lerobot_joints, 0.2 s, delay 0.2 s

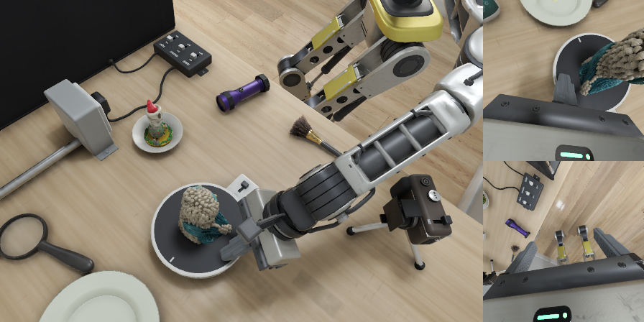R joints 121 8 -96 75 -59 97 -113, 431 12 346, 0 0 -100, 0 -100 0, 110. L joints 42 84 -64 59 110 -35 -22, 442 686 61, 57 15 -81, 24 -97 -1, 0. Torso joints 345. Camera 474 828 604, -10 -51 -86, -100 6 8
{"right_j1.pos": 121.4, "right_j2.pos": 8.0, "right_j3.pos": -96.2, "right_j4.pos": 75.1, "right_j5.pos": -59.5, "right_j6.pos": 96.5, "right_j7.pos": -112.8, "right_grip.pos": 100, "left_j1.pos": 42.4, "left_j2.pos": 83.6, "left_j3.pos": -63.6, "left_j4.pos": 59.3, "left_j5.pos": 109.7, "left_j6.pos": -34.8, "left_j7.pos": -21.5, "left_grip.pos": 0, "t1.pos": 344.8}

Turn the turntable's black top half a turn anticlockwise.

{"right_j1.pos": 121.4, "right_j2.pos": 7.8, "right_j3.pos": -96.2, "right_j4.pos": 74.8, "right_j5.pos": -59.5, "right_j6.pos": 96.6, "right_j7.pos": -112.9, "right_grip.pos": 100, "left_j1.pos": 39.6, "left_j2.pos": 91.1, "left_j3.pos": -67.4, "left_j4.pos": 78.9, "left_j5.pos": 85.1, "left_j6.pos": -28.0, "left_j7.pos": 17.5, "left_grip.pos": 0, "t1.pos": 344.5}
